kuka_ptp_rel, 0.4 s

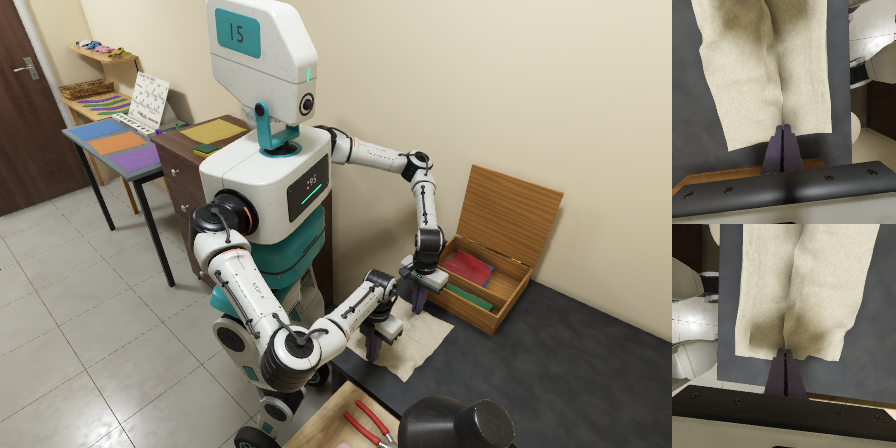R joints 72 31 -99 111 70 -79 10, 366 -96 17, -1 0 -100, 96 -29 -1, 2. L joints 73 31 -96 99 73 -78 -37, 430 117 15, 0 0 -100, -96 29 0, 2. Torso joints 381. Base. Camera 546 -701 883, -35 74 -58, 90 43 0

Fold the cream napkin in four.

R: PTP_REL {A1 2.23, A2 0.36, A3 1.90, A4 1.83, A5 2.97, A6 -2.59, A7 -0.11}
R: GRIP(0.0)
L: PTP_REL {A1 2.13, A2 0.87, A3 1.76, A4 2.06, A5 2.37, A6 -2.66, A7 0.49}
L: GRIP(0.0)
